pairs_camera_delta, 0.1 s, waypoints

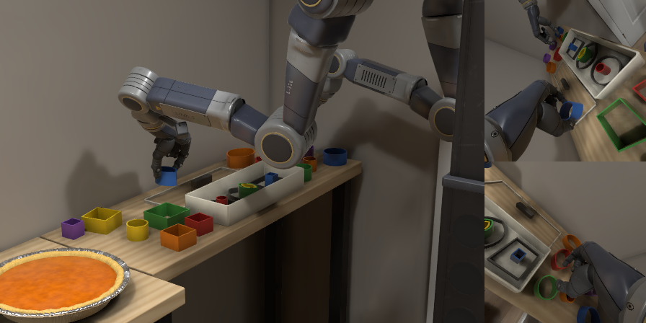R 116 -36 1860, 1 95 31, -87 -15 48, 18, tips 15 23 124, 15 70 126, 6 43 74, -10 40 66, -21 39 60. L -160 17 1652, -25 83 50, -66 23 -72, 21, tips 15 -23 124, 15 -72 125, 7 -45 63, -10 -42 56, -22 -41 51. Base. Camera 611, -1 -95 -31

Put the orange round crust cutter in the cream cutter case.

R: position x=+39 y=-10 z=+35 rotation rx=+0.2 ry=-0.3 rz=-0.2 grip=-1 thumb thumb_x=+0 thumb_y=+0 thumb_z=+0 index index_x=+0 index_y=+1 index_z=+0 middle middle_x=+0 middle_y=+0 middle_z=+0 ring ring_x=+0 ring_y=+0 ring_z=+0 little little_x=+1 little_y=+0 little_z=+0 | L: position x=+67 y=-5 z=+17 rotation rx=+0.0 ry=+2.4 rz=+0.7 grip=-15 thumb thumb_x=+1 thumb_y=-11 thumb_z=-2 index index_x=+1 index_y=+10 index_z=-2 middle middle_x=+0 middle_y=+0 middle_z=+0 ring ring_x=-1 ring_y=-1 ring_z=-1 little little_x=+0 little_y=+0 little_z=+0 | base forward=-1 left=+0 turn_left=+0.0
